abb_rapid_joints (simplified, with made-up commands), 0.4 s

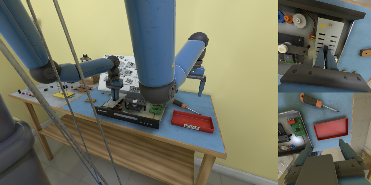R joints 18 7 109 0 -115 -18, 444 -331 180, 0 0 -100, 0 -100 0, 94. L joints -20 6 87 0 -94 21, 453 84 61, 0 0 -100, -2 100 0, 11. Torso joints 793. Base. Camera -161 -307 436, 85 32 -43, 36 -93 1
T_ROB_R: MoveAbsJ [17.6,6.6,108.7,0.0,-115.2,-17.6], v10, fine, tool0;
T_ROB_R: g_MoveTo 94.0;
T_ROB_L: MoveAbsJ [-19.6,6.2,87.5,-0.2,-93.6,20.6], v10, fine, tool0;
T_ROB_L: g_MoveTo 11.1;
Set_torso [793.4];
Set_base [0.0,0.0,0.0];

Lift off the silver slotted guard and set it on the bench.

T_ROB_R: MoveAbsJ [17.5,6.6,108.8,0.0,-115.2,-17.5], v10, fine, tool0;
T_ROB_L: MoveAbsJ [-18.9,6.3,91.9,-0.2,-98.1,21.3], v80, fine, tool0;
T_ROB_L: g_MoveTo 8.7;
Set_base [-0.1,0.0,0.0];
